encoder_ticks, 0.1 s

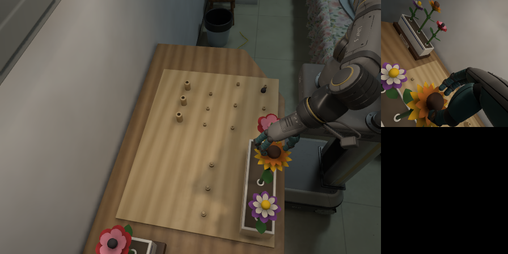R joints -45 17 29 80 -42 68 67, 313 423 307, 0 0 -100, 97 25 0, 38, tips 13 14 104, 20 65 105, 5 65 105. Torso joints 573. Base. Camera 415 735 878, 16 -51 -85, -98 -18 -7
1539,2238,2381,2957,1570,2826,2814,38,13,14,104,20,65,105,5,65,105,573,0,0,2048

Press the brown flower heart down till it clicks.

1539,2239,2380,2966,1567,2818,2819,38,13,14,104,20,65,105,5,65,105,573,0,0,2048
